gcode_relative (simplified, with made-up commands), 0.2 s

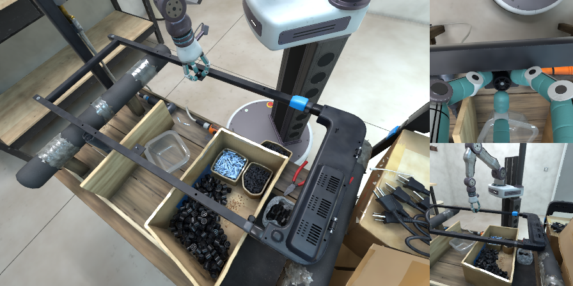R 323 70 184, -11 -3 -99, -25 97 0, 21, tips 0 -17 123, 15 9 123, -15 9 123. Camera 318 612 659, 0 -50 -87, -97 19 -11

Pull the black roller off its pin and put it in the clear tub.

G91 G1 X0.0 Y0.0 Z0.0 A0.0 B0.0 C0.0 S12.5
M100 (thumb) 0.0 5.0 0.1
M100 (index) -4.4 -2.3 -0.1
M100 (middle) 4.2 -2.2 -0.1
